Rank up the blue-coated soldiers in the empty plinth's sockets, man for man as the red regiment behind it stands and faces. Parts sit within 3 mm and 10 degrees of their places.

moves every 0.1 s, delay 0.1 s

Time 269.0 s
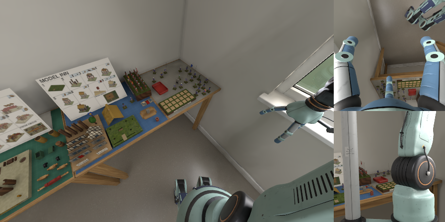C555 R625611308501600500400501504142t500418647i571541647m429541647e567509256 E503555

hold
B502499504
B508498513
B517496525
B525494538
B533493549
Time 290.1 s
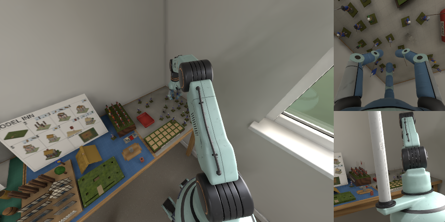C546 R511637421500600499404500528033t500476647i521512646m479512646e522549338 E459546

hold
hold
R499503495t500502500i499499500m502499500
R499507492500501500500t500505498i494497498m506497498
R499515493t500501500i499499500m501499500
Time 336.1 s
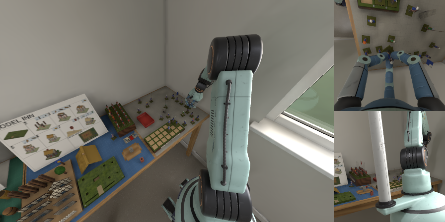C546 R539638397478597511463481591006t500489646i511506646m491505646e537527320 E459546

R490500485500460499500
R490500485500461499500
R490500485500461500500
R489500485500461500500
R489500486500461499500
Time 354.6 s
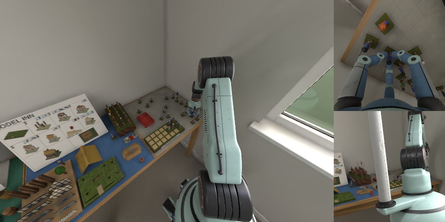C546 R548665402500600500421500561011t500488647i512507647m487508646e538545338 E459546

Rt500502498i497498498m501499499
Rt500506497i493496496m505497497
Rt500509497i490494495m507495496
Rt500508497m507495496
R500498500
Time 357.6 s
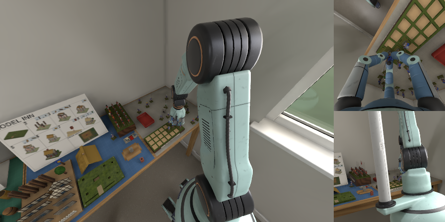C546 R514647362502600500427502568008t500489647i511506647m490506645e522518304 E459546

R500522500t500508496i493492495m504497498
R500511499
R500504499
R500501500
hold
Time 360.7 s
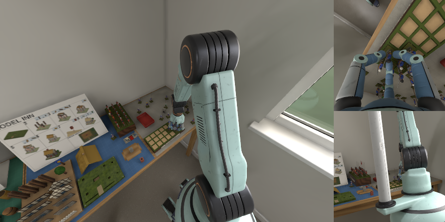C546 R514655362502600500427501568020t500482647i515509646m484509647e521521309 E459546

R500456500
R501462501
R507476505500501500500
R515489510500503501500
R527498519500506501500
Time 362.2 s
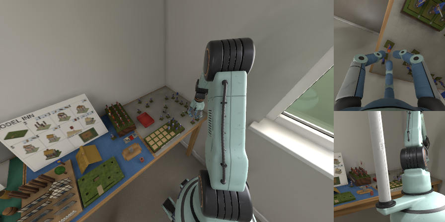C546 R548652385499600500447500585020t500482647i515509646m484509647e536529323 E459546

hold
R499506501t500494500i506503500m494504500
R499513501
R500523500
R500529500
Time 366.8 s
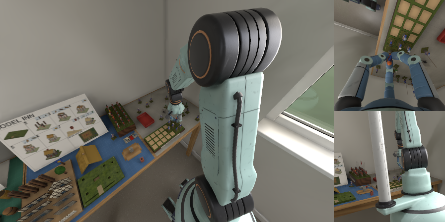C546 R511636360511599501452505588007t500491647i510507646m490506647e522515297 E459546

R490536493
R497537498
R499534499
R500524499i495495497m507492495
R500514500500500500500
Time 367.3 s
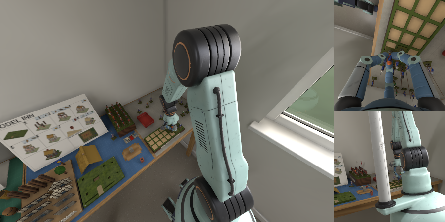C546 R507655357511599500453505588007t500491647i510507646m490506647e515522308 E459546

R500506500
hold
hold
hold
R500502499499500500500
R500504498
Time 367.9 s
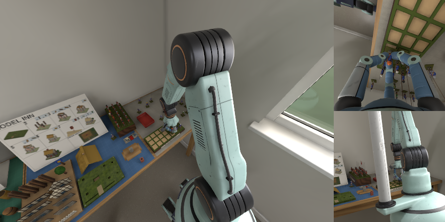C546 R506656357511599500453505588007t500490647i511506646m490505647e515523309 E459546

R500506499499501500500
R500506499
R501505500
R501504501
R501503501
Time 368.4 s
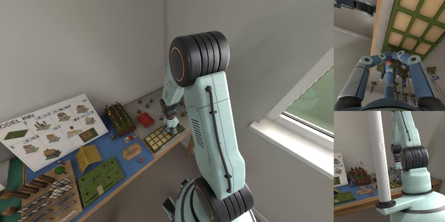C546 R507659356511599499453506588007t500490647i511506646m490505647e514524311 E459546

R501503501i496495498
R501503501
R500503500
hold
hold
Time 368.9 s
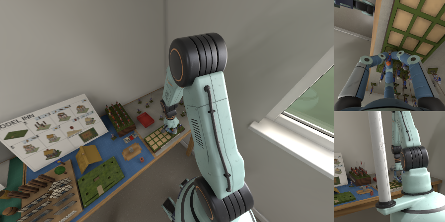C546 R507661357511599499453506588006t500490647i511506646m490505647e514525313 E459546

Rt500506497i497497498m506495496
Rt500502499i499499499m502498499
Rt500499500i501501500m499501500
Rt500497500i503502500m497502500
Rt500495500i505502500m496502500
Rt500492499i507503500m494503499
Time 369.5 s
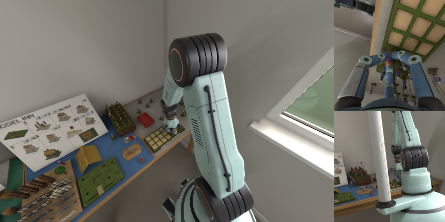C546 R507661356511599499453506588010t500489647i512507646m488506647e514525313 E459546

Ri504502501m496503500
Rt500497500i500501501m498502500
R500499500
R500492500t500501500
R500482500
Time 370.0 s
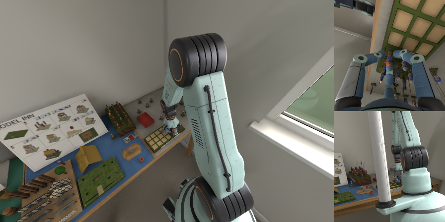C546 R507660356511599499453506588021t500482647i516509647m484509647e514524311 E459546

R500466500
R498453500
R492448499500498500500
R483451499500497499500
R466463499500495499500
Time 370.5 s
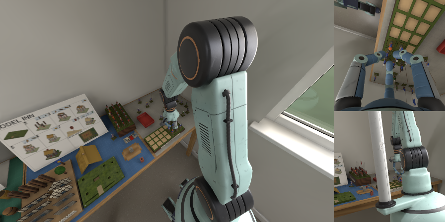C546 R505641356511599499452506588020t500482647i515509647m484509647e518517299 E459546

R451479497500493498500
R441492497500492498500
R436498497501491499500
R435501496501490499500
R436501496501490499500
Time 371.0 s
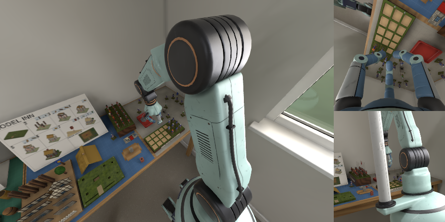C546 R479630355514599502441507581020t500482647i515509647m484509647e511517296 E459546

R435501496501491500500
R435501496502491500500
R436501496502491499500
R436501496501490499500
R435502496501490500500
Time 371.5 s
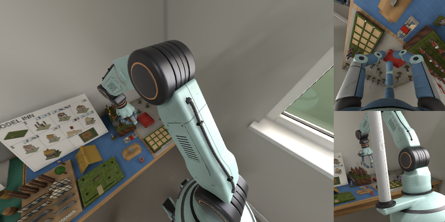C546 R443630352516598508428506569020t500482647i515509647m484509647e493527300 E459546

R436504496502491500500
R439511496502491500500
R446518497501492500500
R460518498501494501500
R475515499501496501500
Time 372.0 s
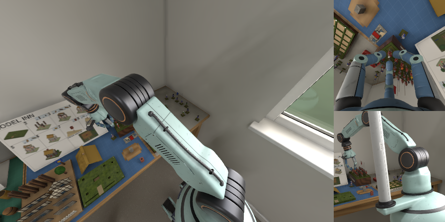C546 R407635350516598513417507555020t500482647i515509647m484510647e470550302 E459546

R489508500
hold
hold
hold
hold
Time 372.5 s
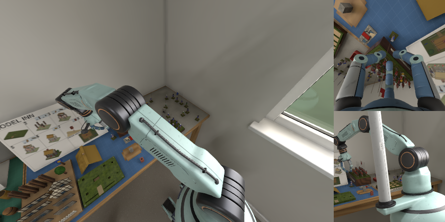C546 R403638349515598514416506553020t500482647i515509647m484509647e467553302 E459546

R500504500500501500500t500497500i503501500m498501500
R500510499500502500500
R500518500500502500500t500497500
R500526500
R500535500
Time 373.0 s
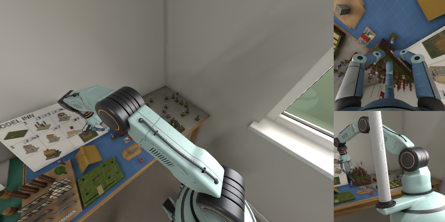C546 R403644349516598514417506555025t500479647i518510647m482510647e466556303 E459546

R500540500
R500538500
R500531500
R500521500
R501512500
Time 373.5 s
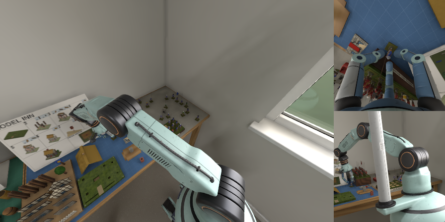C546 R403662349516598514417506555026t500479647i518510647m482511647e463564305 E459546

R500505500
hold
R500500500
hold
Rt500505500i495497500m504497500
R500499501
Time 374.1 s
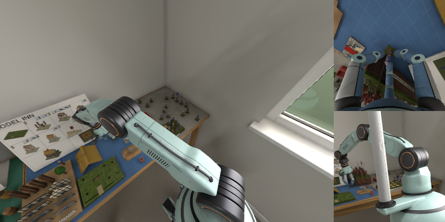C546 R403665349516598514417506555025t500480647i517510647m482510647e462565305 E459546

Rt500505500m504497500
Rt500505500i495497500m505498500
Rt500505500i495497500m505498500
Rt500505500i495497500m505498500
Rt500505500i495497500m505497500
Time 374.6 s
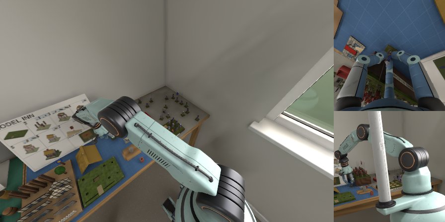C546 R403665349516598514417506555010t500487647i511506647m488507647e462565305 E459546

Rt500502499i497498498m502498498
Rt500505497i493496496m506496496
R500500501t500507496i491495494m508494494
hold
R500500500i494495496m507495496
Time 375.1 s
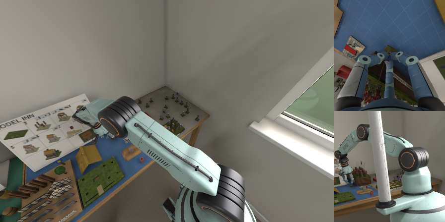C546 R403665350516598514417506555006t500488647i508506646m491506646e462565305 E459546

hold
R500498500i496494497m506495497
R500495500
R500492500
R500491500
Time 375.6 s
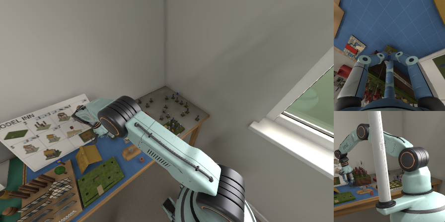C546 R403663350516598514417506555005t500488647i508505646m491506646e463564305 E459546

R500494500m505494496
hold
R500500500
hold
R500499500t500505497i499496498m501496498
R500492500
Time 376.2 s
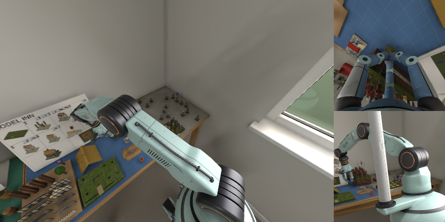C546 R403661350516598514417506555005t500488647i508505646m491506646e463563305 E459546

R500482500m501496499
R500467500t500507497i499496499
R502454500
R511447501500501500500
R523448502499502499500
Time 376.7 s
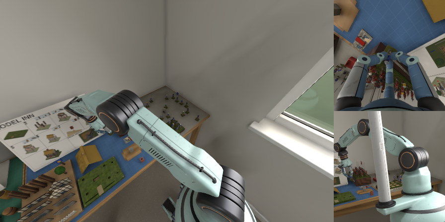C546 R403647350515598514417505555006t500488647i508505646m491506646e466556303 E459546

R539457503499504499500m502495498
R552470504499506499500i498495498m503494498
R560484505498507499500t500508496
R563495506498507499500i497494497m504494497
R563500506498507499500
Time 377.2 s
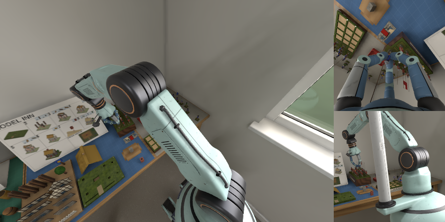C546 R426628352517598511422507562006t500488647i508505646m491506646e483535301 E459546

R564501506498507499500
R563501506498507499500
R563504505498507499500
R563512505498506499500
R562522506499506499500
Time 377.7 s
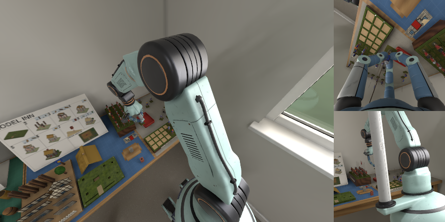C546 R461629355518598505430509571006t500488647i508505646m491505646e502522299 E459546

R558534506499506499500
R552543504499506499500
R538544503499504499500
R521537502499502500500
R509526501500501500500
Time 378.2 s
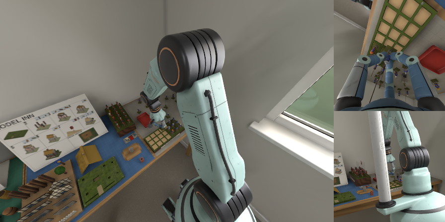C546 R490648358519598501438511578006t500488647i508504646m491505646e508523306 E459546

R503516500
R500507500t500507496i499496499m502495498
R500502500t500506497i499497499m501496498
hold
hold
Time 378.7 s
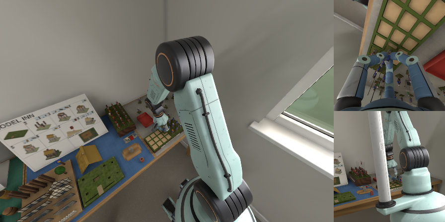C546 R493656358519598501439512578006t500487646i508505646m491506646e507526310 E459546

R499502498501501500500t500507497
R498505497502501500500
R499506498
R500506500
R501505501
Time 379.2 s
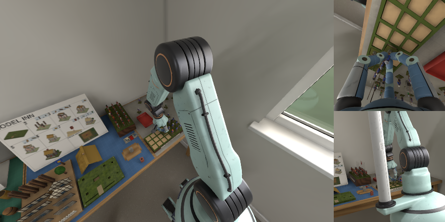C546 R492658357519598502440510579006t500487647i508505646m491506646e506527310 E459546

R501504501
R501503501
R501503501
R501503500
R500503500
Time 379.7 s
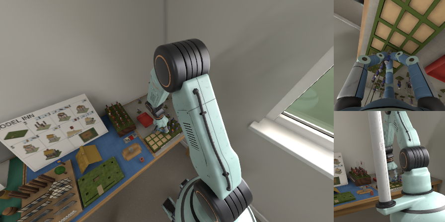C546 R493660358519598502440510579006t500488647i508505646m491506646e505528312 E459546

hold
Ri499495499m503495499
Rt500508496i498495498m503495498
Ri497494498m504494498
Rt500506497i498496498m503496498
Rt500502499i499499499m501499499
Rt500499500i501501500m499501500
Rt500497500i503502500m497502500
Rt500495500i505502500m495502500
Rt500491499i510505500m491504500
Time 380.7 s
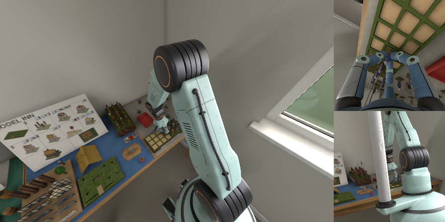C546 R493661358519598502440510579010t500485647i509506646m489507646e505528312 E459546

Rt500494500i508504501m493503501
Rt500497500
R500499500
R500492500
R500481500
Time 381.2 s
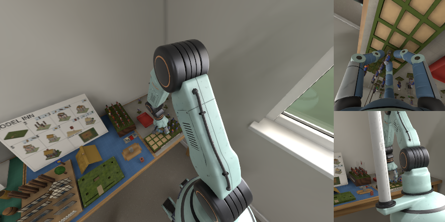C546 R493660358519598502440510579026t500479647i517510646m482510647e505528312 E459546

R500464499
R500452499
R500445500500500499500
R501447501
R507458504500498500500
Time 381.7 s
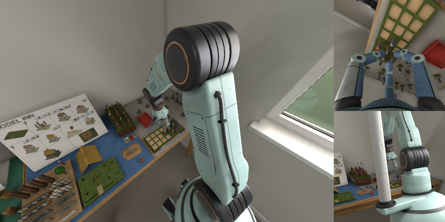C546 R493637358519598503439510579026t500479647i517510647m482510647e512519301 E459546

R517472509500496501500
R532486518499493503500
R545496525498490504500
R554500529499487504500
R557502530499486504500
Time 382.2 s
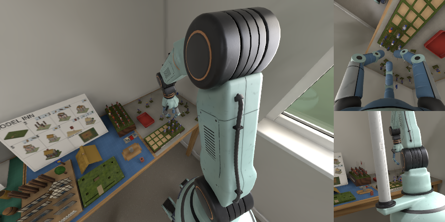C546 R512626368513599504427507568026t500479647i518510647m482510647e522515297 E459546

R559507530499486504500
R559516531499487504500
R559529532498486504500
R558539531498486504500
R553542528499488504500
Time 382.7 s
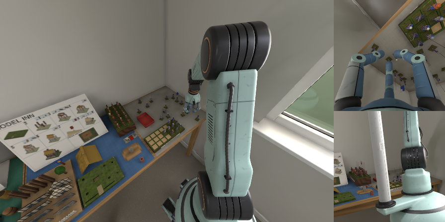C546 R541635384504600502413503549026t500479647i518510647m482510647e530520310 E459546

R545540524499490503500
R530531516499493501500
R515520509500496500500
R505509503
hold
